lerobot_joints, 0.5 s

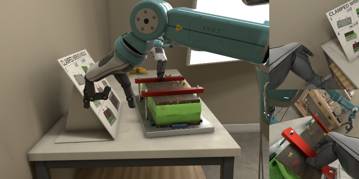R joints 103 33 -76 79 117 -81 -64, 562 -108 926, 9 4 -100, -32 95 1, 13, tips 16 28 124, 15 66 125, 7 45 63. L joints 115 74 -85 83 96 -63 23, 610 447 977, 6 -33 -94, -99 -14 -2, 62, tips 15 5 124, 15 -99 125, 6 -43 74. Torso joints 167. Base. Camera 426 947 1136, 23 -94 -24, -97 -22 -5
{"right_j1.pos": 103.4, "right_j2.pos": 33.3, "right_j3.pos": -75.6, "right_j4.pos": 79.4, "right_j5.pos": 116.8, "right_j6.pos": -81.0, "right_j7.pos": -64.0, "right_grip.pos": 13, "right_thumb_x.pos": 15.9, "right_thumb_y.pos": 27.9, "right_thumb_z.pos": 124.2, "right_index_x.pos": 14.6, "right_index_y.pos": 66.4, "right_index_z.pos": 125.3, "right_middle_x.pos": 6.6, "right_middle_y.pos": 44.8, "right_middle_z.pos": 63.1, "left_j1.pos": 114.6, "left_j2.pos": 74.3, "left_j3.pos": -84.6, "left_j4.pos": 82.6, "left_j5.pos": 96.0, "left_j6.pos": -62.8, "left_j7.pos": 22.8, "left_grip.pos": 64, "left_thumb_x.pos": 15.1, "left_thumb_y.pos": 5.5, "left_thumb_z.pos": 124.3, "left_index_x.pos": 14.9, "left_index_y.pos": -99.2, "left_index_z.pos": 125.2, "left_middle_x.pos": 6.2, "left_middle_y.pos": -43.5, "left_middle_z.pos": 74.2, "t1.pos": 167.0, "forward.pos": 0.0, "left.pos": 0.0, "turn_left.pos": 0.0}

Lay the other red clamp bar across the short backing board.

{"right_j1.pos": 103.4, "right_j2.pos": 33.3, "right_j3.pos": -75.7, "right_j4.pos": 79.4, "right_j5.pos": 116.8, "right_j6.pos": -80.9, "right_j7.pos": -64.0, "right_grip.pos": 23, "right_thumb_x.pos": 16.5, "right_thumb_y.pos": 19.8, "right_thumb_z.pos": 124.4, "right_index_x.pos": 16.3, "right_index_y.pos": 73.9, "right_index_z.pos": 125.7, "right_middle_x.pos": 6.6, "right_middle_y.pos": 44.8, "right_middle_z.pos": 65.1, "left_j1.pos": 114.6, "left_j2.pos": 74.3, "left_j3.pos": -84.6, "left_j4.pos": 82.6, "left_j5.pos": 96.0, "left_j6.pos": -62.8, "left_j7.pos": 22.8, "left_grip.pos": 64, "left_thumb_x.pos": 15.2, "left_thumb_y.pos": 5.3, "left_thumb_z.pos": 124.6, "left_index_x.pos": 14.9, "left_index_y.pos": -98.8, "left_index_z.pos": 125.1, "left_middle_x.pos": 6.2, "left_middle_y.pos": -43.5, "left_middle_z.pos": 74.3, "t1.pos": 166.9, "forward.pos": 0.0, "left.pos": 0.0, "turn_left.pos": 0.0}
